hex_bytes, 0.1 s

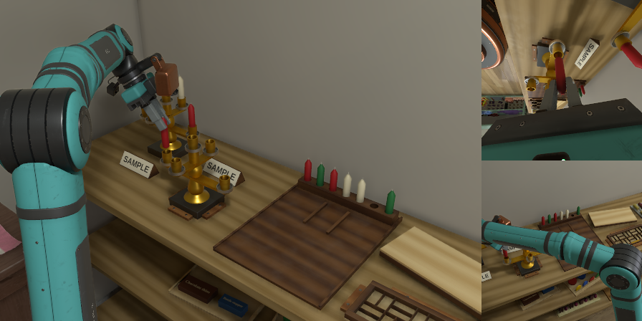R -206 579 1169, 49 86 -12, 23 1 97, 17. Camera 782, -1 51 86, 100 2 0

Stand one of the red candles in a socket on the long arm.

81580581E800800800FFC
